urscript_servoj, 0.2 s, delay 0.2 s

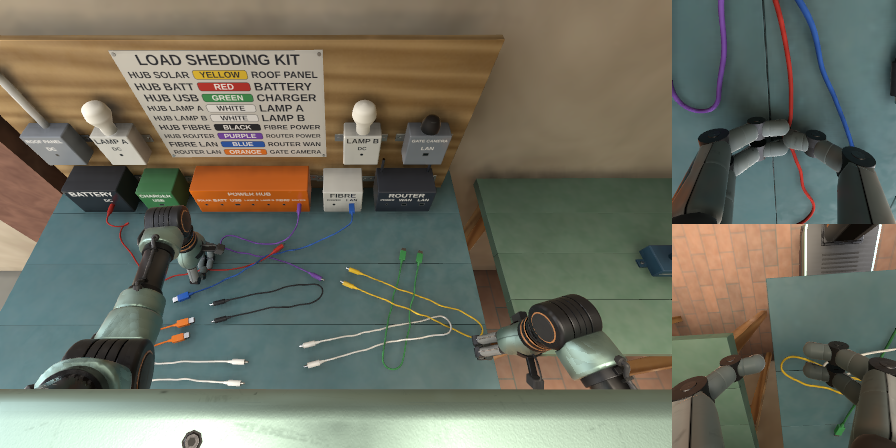R joints -32 33 119 28 -83 -74, 257 -344 77, 0 0 -100, 1 100 0, 37, tips 0 -27 129, 12 26 130, -12 26 130. L joints 15 13 63 12 -78 -9, 482 347 -1, 1 1 -100, -100 6 -1, 0, tips 0 8 129, 12 -3 130, -12 -3 130. Torso joints 910. Base. Head 0 58. Camera 120 -1 817, 52 0 -85, 0 -100 0
servoj([-0.5572, 0.5798, 2.0735, 0.4899, -1.4483, -1.2945]) # right
rq_move(181) # right
set_thumb([0.000, -0.027, 0.129]) # right
set_index([0.012, 0.026, 0.130]) # right
set_middle([-0.012, 0.026, 0.130]) # right
servoj([0.2557, 0.2236, 1.1049, 0.2167, -1.3646, -0.1645]) # left
rq_move(255) # left
set_thumb([0.000, 0.008, 0.129]) # left
set_index([0.012, -0.003, 0.130]) # left
set_middle([-0.012, -0.003, 0.130]) # left
set_torso([0.910])
set_base([0.000, 0.000, 0.0000])
set_head([0.0008, 1.0202])

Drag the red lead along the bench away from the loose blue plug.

servoj([-0.5575, 0.5802, 2.0747, 0.4898, -1.4488, -1.2938]) # right
rq_move(180) # right
set_thumb([0.000, -0.028, 0.130]) # right
set_index([0.012, 0.027, 0.130]) # right
servoj([0.2462, 0.2345, 1.1359, 0.2277, -1.3903, -0.1616]) # left
set_thumb([0.000, -0.012, 0.114]) # left
set_index([0.012, 0.012, 0.119]) # left
set_middle([-0.012, 0.012, 0.120]) # left
set_base([0.000, 0.000, -0.0001])
set_head([-0.0015, 1.0184])
